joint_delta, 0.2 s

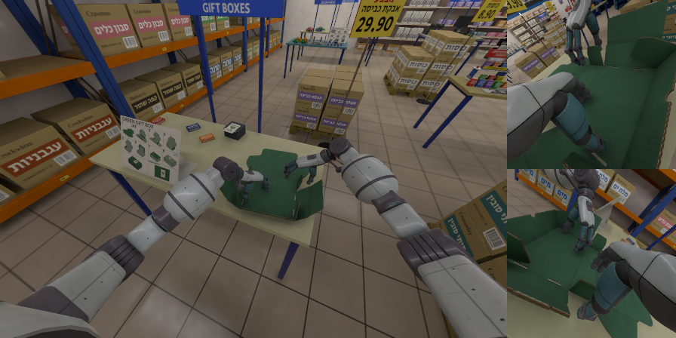R joints 62 28 -40 67 88 -75 -67, 778 -137 845, -2 16 -99, 13 98 15, 96, tips 21 -1 153, 29 115 155, 6 117 154. L joints 44 30 -38 96 53 -63 -8, 680 69 803, -8 -11 -99, -71 70 -2, 100, tips 21 4 153, 30 -118 155, 6 -116 153. Torso joints 522. Base. Head 8 45. Camera 162 11 1499, 70 10 -71, 14 -99 0

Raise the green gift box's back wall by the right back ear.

R509496495489500487504492t500504500i500496500m500495500 L501497497486508499492499t500498500i500501500m500498502 T499 B500500500
